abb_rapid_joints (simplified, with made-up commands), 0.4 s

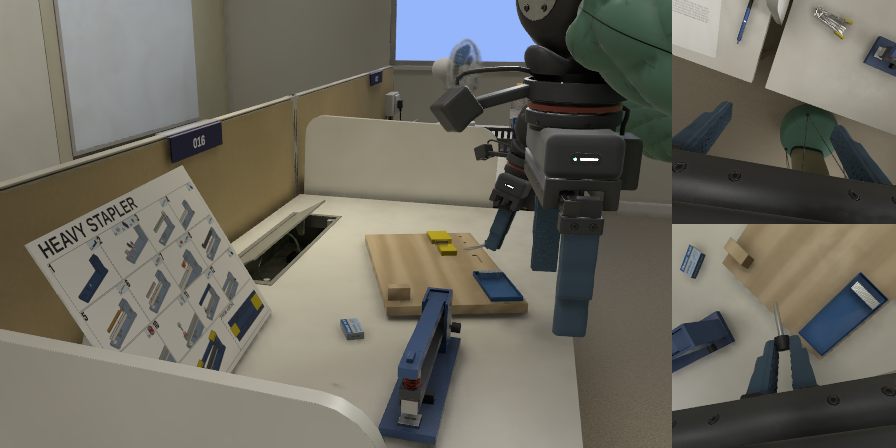R joints 98 64 -88 137 -97 86 -84, 582 -239 137, 31 4 -95, -36 -92 -15, 14. L joints 111 69 -82 120 -69 109 -125, 589 371 310, 0 0 -100, 0 -100 0, 110. Torso joints 458. Camera 678 847 500, 16 -94 -30, -99 -16 0
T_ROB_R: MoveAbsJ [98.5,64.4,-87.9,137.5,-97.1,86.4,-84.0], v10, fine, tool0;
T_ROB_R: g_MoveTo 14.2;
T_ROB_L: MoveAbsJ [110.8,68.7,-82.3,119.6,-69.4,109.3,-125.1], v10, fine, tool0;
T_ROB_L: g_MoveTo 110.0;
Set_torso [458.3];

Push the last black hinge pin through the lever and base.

T_ROB_R: MoveAbsJ [98.5,51.5,-91.6,141.9,-113.6,91.6,-75.7], v300, fine, tool0;
T_ROB_R: g_MoveTo 0.5;
T_ROB_L: MoveAbsJ [110.8,68.7,-82.3,119.7,-69.5,109.2,-125.1], v10, fine, tool0;
Set_torso [459.5];
